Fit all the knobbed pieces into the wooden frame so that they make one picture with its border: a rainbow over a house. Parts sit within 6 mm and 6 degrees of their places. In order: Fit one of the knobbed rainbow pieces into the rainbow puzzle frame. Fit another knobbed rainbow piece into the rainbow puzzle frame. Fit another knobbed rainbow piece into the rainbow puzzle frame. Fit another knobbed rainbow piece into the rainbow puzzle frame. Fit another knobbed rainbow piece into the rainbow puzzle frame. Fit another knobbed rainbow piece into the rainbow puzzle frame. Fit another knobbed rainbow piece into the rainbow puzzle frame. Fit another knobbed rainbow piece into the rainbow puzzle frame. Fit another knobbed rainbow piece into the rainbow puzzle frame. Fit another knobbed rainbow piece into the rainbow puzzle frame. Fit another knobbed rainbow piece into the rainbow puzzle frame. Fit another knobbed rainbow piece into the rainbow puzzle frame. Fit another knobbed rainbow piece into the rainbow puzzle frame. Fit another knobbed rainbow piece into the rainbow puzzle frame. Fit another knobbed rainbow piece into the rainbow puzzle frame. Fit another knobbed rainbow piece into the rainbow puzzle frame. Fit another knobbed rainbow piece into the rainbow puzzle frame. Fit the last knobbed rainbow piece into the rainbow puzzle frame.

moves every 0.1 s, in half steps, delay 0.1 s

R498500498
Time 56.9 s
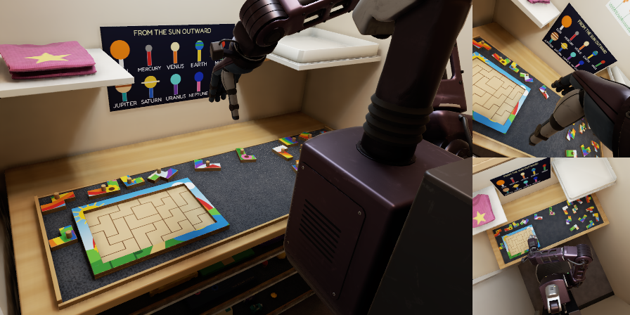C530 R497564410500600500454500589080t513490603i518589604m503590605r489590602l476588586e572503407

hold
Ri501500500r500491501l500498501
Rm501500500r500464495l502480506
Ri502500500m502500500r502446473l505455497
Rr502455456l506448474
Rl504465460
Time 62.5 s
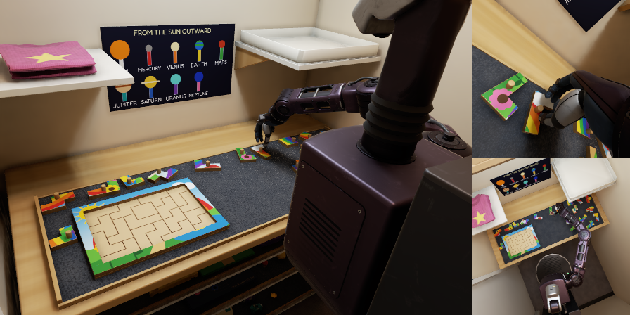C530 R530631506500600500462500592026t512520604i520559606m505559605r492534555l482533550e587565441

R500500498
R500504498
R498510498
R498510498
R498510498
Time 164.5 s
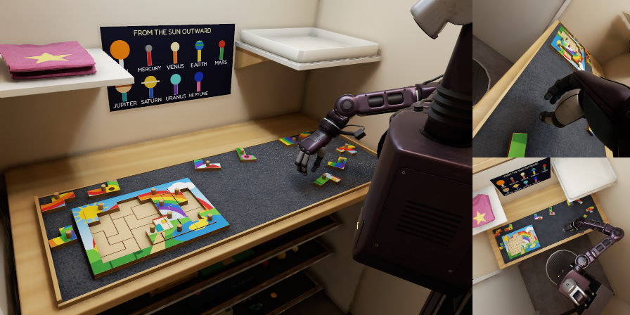C530 R560626456500600500410500457021t512523604i520556606m506556605r492534556l482533550e640563451

R509502506500508500500
R522506516500516500500
R541510530500532500500
R558514541500542498500
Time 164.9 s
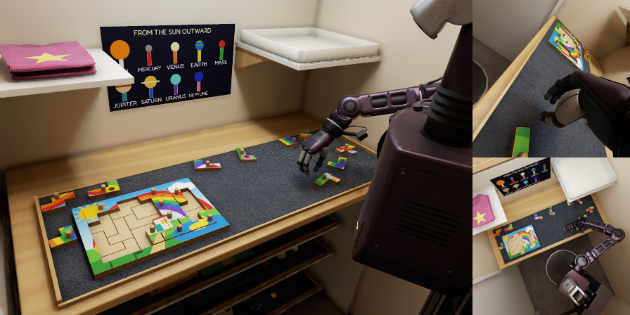C530 R564627459499600500406499467021t512523604i520556606m506556605r492534556l482533550e644562448

R560516541500544498500
R551516535500536498500
R531514522500524500500
R512514510500512500500
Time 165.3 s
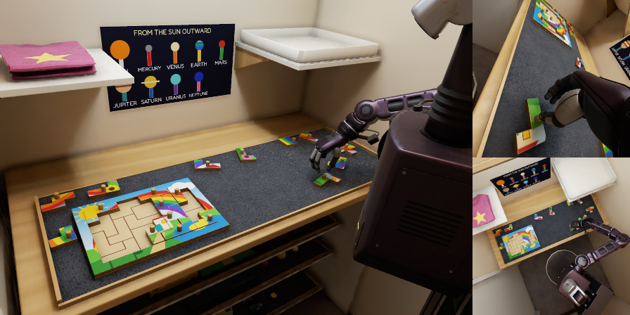C530 R575631467500600500400500493021t512523604i520556606m506556605r492534556l482533550e650559441

hold
R498504500
hold
hold
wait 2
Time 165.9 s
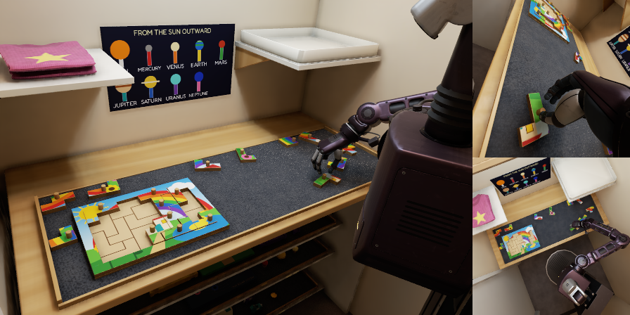C530 R575632467500600500400500494021t512523604i520556606m506556605r492534556l482533550e650559441

hold
R494500499
hold
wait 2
R504502501
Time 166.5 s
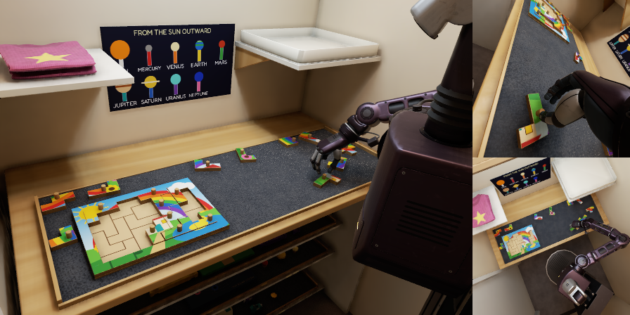C530 R575632467500600500400500494021t512523604i520556606m506556605r492534556l482533550e649559441

R509506504
R508514503
R502520500t500501500i500498500m499499500
R498522500t501504499i500497499m499498499r500500499l501500499
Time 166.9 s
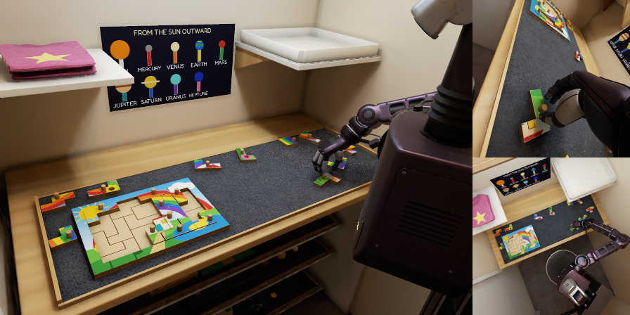C530 R577635468500600500400500494020t512523604i520556606m506556605r492534556l482533550e650560441

R498520500t500505500i500494500m500495500r499500500l501500500
R498512500i500495500
R496506497i500496500m500496500
Rt500504500i500496500m500495500
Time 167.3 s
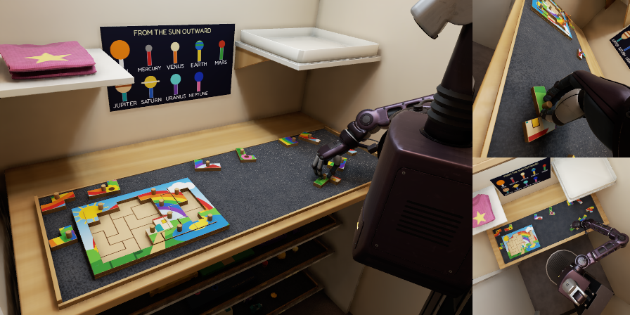C530 R576637468500600500400500494011t513527604i520550606m505551605r491534555l482533550e649561442

R498500498t500501500i500498500m500499500r501500500
Rt501504499i500497499m500499499r501500499l500500499
Rt501504499i500497499m500498499r500500498l500500498
hold
Rt500503499r500500498
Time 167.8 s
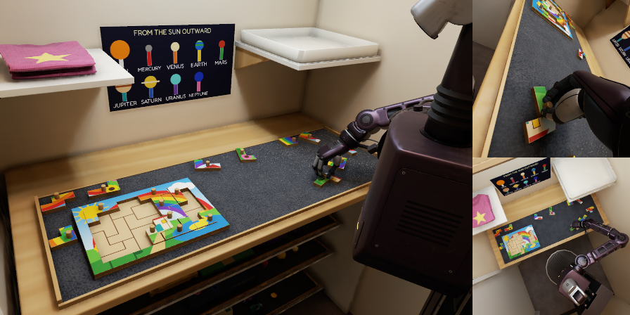C530 R577637468500600500400500494006t513529604i520548605m505549605r491534554l482533548e649561442

Rr500501498l500501499
Rl500501499
hold
hold
R498480500
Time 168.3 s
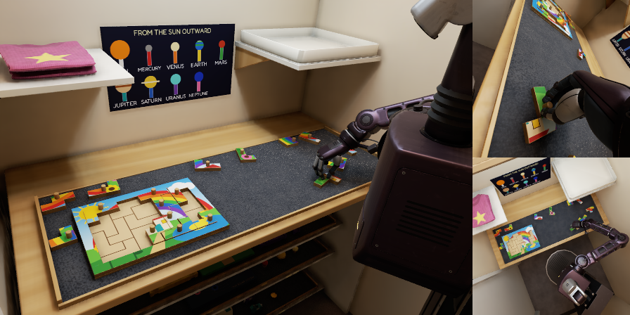C530 R577637468500600500400500494006t513529604i520548605m505548605r492535552l482534547e649561442

R496460497
R489450492500498500500
R476452486500494500500
R450468471500484500500
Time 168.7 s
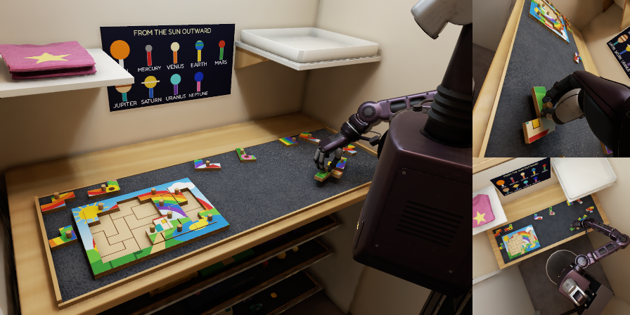C530 R574628466500600500400500491006t512529604i520547605m505549605r492535552l482534547e650558441

R425488454500478500500e462510544
R407500443500472500500
R397500439500470500500
R396500437500468500500
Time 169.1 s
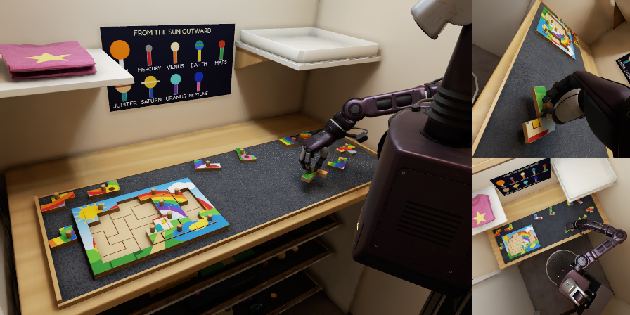C530 R558627457500600500403500474006t512529604i520547605m505549605r492535552l482534547e640561452

R396500435500470500500
R398500435500470500500
R398498435500470500500
R398498437500470500500
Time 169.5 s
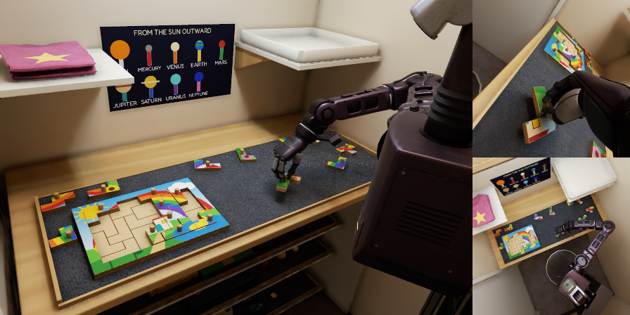C530 R537627444501600500411501454006t512529604i520547605m505549605r492535552l482534547e620568465

R398500437500468502500
R400500435500468502500e374532524
R398500435500468502500e371522516
R398498435500470500500
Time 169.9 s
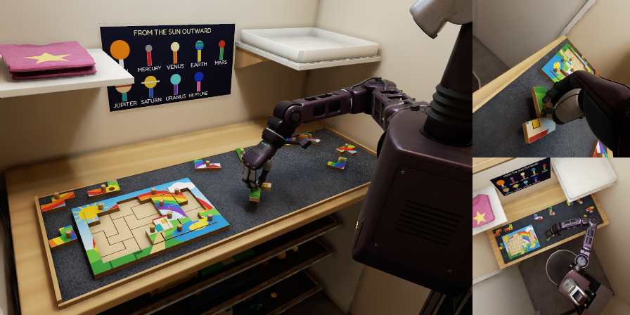C530 R516627431500600500424500435006t512529604i520547605m505549605r492535552l482534547e593575471

R400500435500470500500
R400498435500470500500
R400498435500470502500
R400498435502470502500
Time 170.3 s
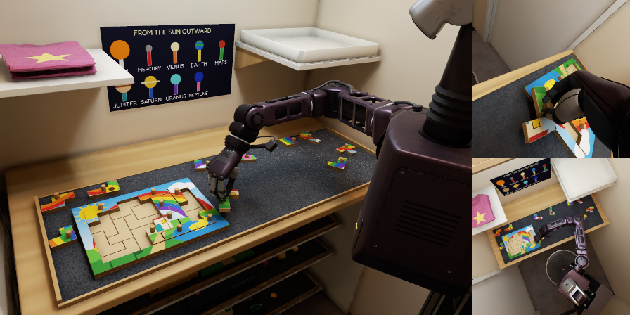C530 R493628417501600500442500419006t512529604i520547605m505549605r492535552l482534547e566579467

R400500435502468502500
R400500435500468502500
R400500435500470502500
R399498437500470500500e390500409
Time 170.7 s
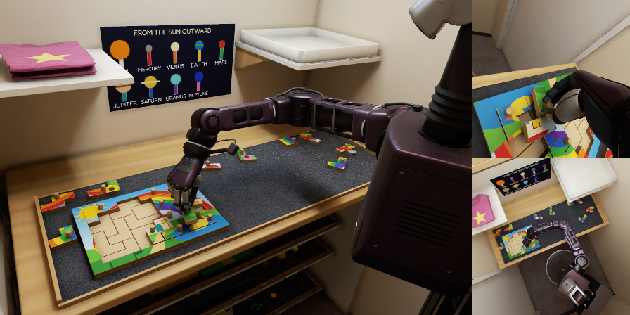C530 R474628406501600500459500409006t512529604i520547605m505549605r492535552l482534547e542582454

R401500438502470500500e397494396
R415502444502474502500
R433508455502480502500
R460518473500488502500
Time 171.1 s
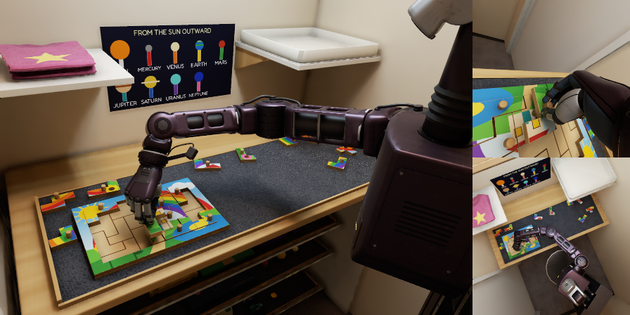C530 R457628395501600500477500403006t512529604i520547605m505549605r492535552l482534547e523581433

R482524487
R496520497
hold
R502500500502500500500
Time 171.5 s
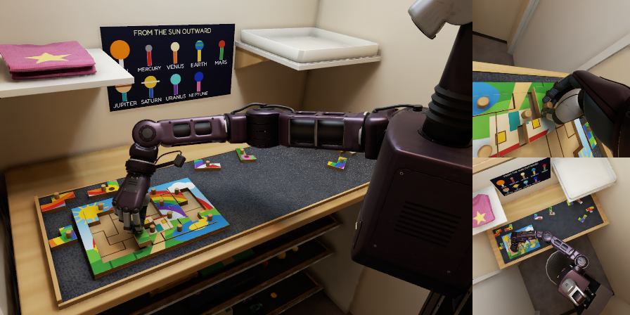C530 R454632394500600499479500402006t512529604i520547605m505549605r492535552l482534547e521583428

Rt501503499
hold
R500500498
R500500500
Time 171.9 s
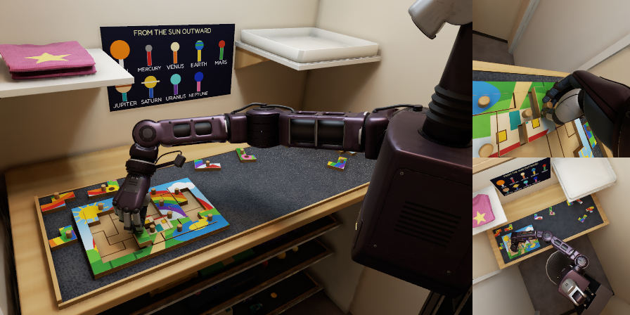C530 R454632394500600500479500402006t513529604i520547605m505548605r492535552l482534547e521583428

R500500502500500502500
R501502506498500502500
R501506504
R500510502
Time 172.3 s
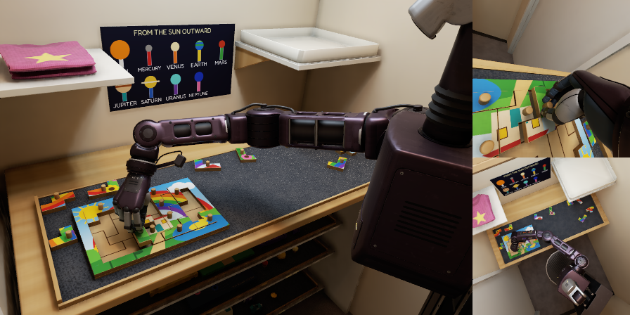C530 R454633395500600499479499402006t513529604i520547605m505548605r492535552l482534547e521583429

R500510498
R503510496
R507508497
R506508499
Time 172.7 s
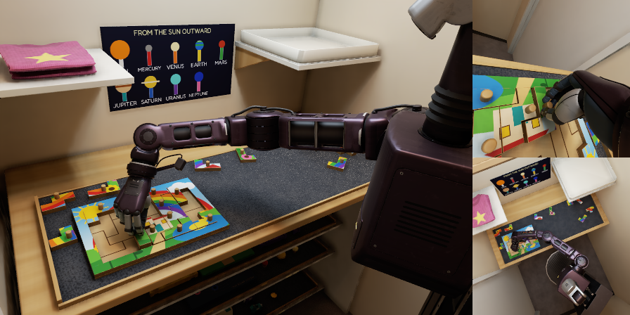C530 R454635395500600499479499402006t513529604i520547605m505548605r492535552l482534547e522585428

R504510499
hold
hold
hold
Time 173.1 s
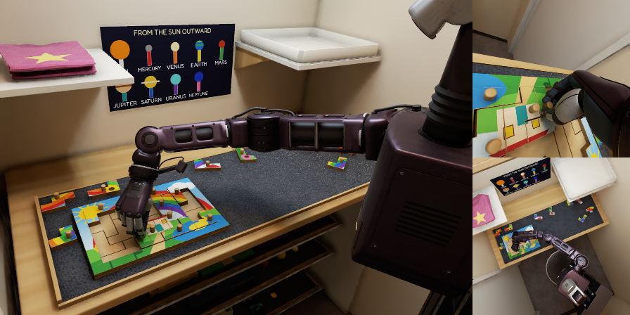C530 R455636395500600499479499402006t513529604i520547605m505548605r492535552l482534547e522585429

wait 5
Rt500502500
Rt500501500i500499500m500499500
Rt500498500i500502500m500502500
Rt500497500i500503500m500503500
Ri500503500m500503500
hold
R500494498t500498500
R500480498i500501500
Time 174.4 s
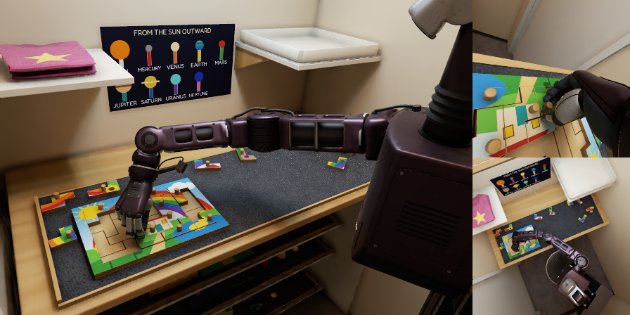C530 R455636395500600499479499402011t513527604i520550605m505551605r492535552l482534547e522585428

R504468501t500499500i500503500m500501500r500500501l500500501
R516468515500506500500r500500502
R530476534500512500500t500498500i500505500m500504500r500499502
R550486562500520500500r500500502l500500501
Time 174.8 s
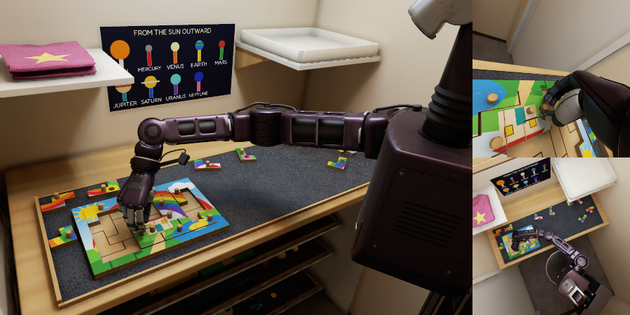C530 R457631399500600499475499403015t513525604i520553605m506553605r492534554l482534548e525583435

R566496583500526500500t500498500
R578500595500530500500r500500501e596500600
R582500598500532500500l501500501e603494592
R582498596500532498500e608490578
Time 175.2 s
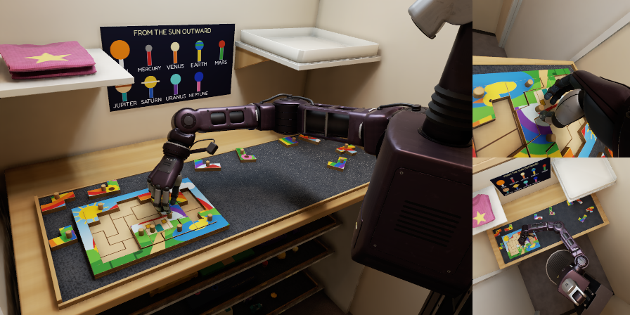C530 R472630417499600500456499410019t513524604i520556605m506556605r492534555l482534549e544583455

R580500596500532498500e606494564
R578500597500530500500l500499501e606488554
R580500598498530500500
R580498598498532498500
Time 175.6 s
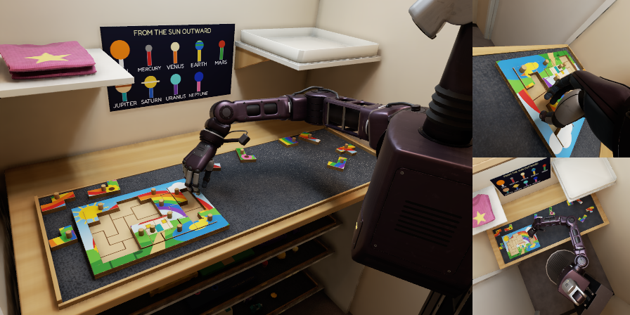C530 R489630437499600499437499422019t513524604i520556605m506556605r492534555l482533550e567581467

R580500598500532498500
R580500598502532498500
R580500600500532500500
R578498597500530500500
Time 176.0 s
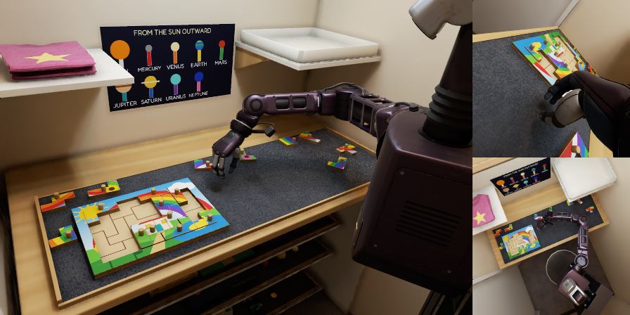C530 R505630458499600499421499439019t513524604i520556605m506556605r492534555l482533550e588579470

R580500600500530498500
R580500598500532498500
R580500600500532500500
R580498600502532500500
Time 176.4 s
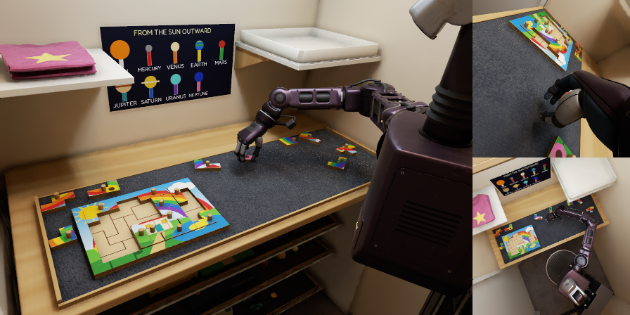C530 R522630478499600499410499457019t513524604i520556605m506556605r492534555l482533550e603575470

R580498600502532498500
R578500597500532498500
R578500597500532500500
R578500597500532500500
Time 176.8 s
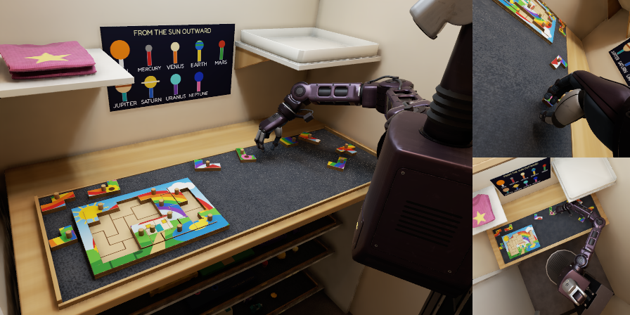C530 R538630498499600499402499479019t513524604i520556605m506556605r492534555l482533550e612572468

R580498600502532498500
R578500597502532498500
R577500593500530498500
R565502581500526500500
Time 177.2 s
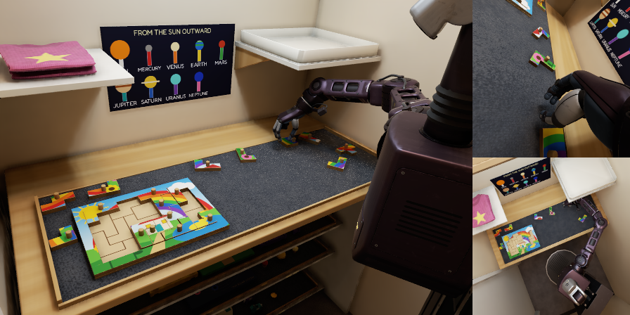C530 R554630519500600499400500501019t513524604i520556605m506556605r492534555l482533550e613571467

R548504561502520500500
R527508533502512498500
R510508512
R502506500
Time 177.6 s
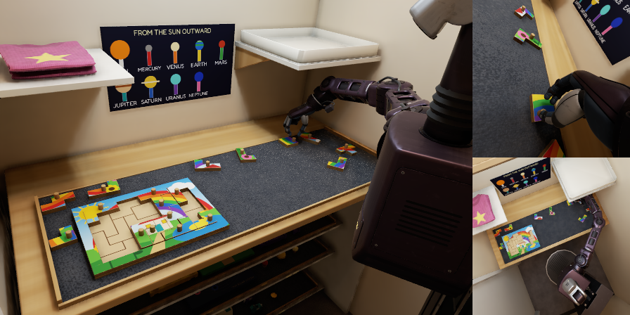C530 R561632528500600500401500511019t513524604i520556605m506556605r492534555l482533550e610574468

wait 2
R498498498
hold
R500500500
R503504505
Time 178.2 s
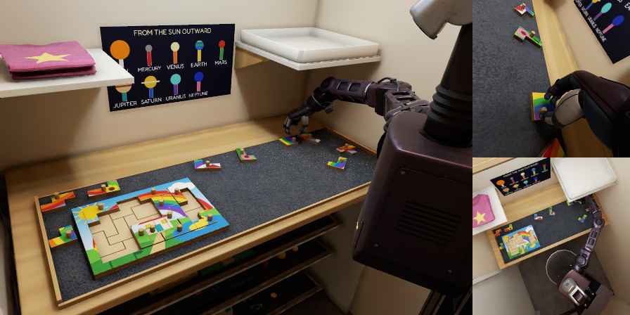C530 R561632528500600500401500511019t513524604i520556605m506556605r492534555l482533550e610574468

R503510505
R502516502t500501500i499498500m500498500
R500520498t500502500m500499500l500500499
R500518498t500500501i500499500l501500500
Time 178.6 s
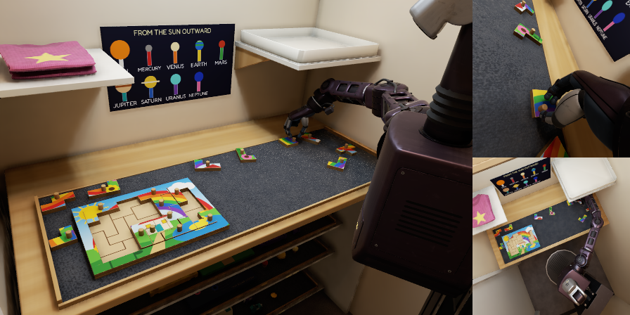C530 R562635529500600500401500511017t513524604i520555605m505554605r492534555l482533550e608576468

R498512498t500503500i500495500m500496500
R498506498t500503500
Rt500505500i500495500m500495500
Rt500504500i500496500m500496500
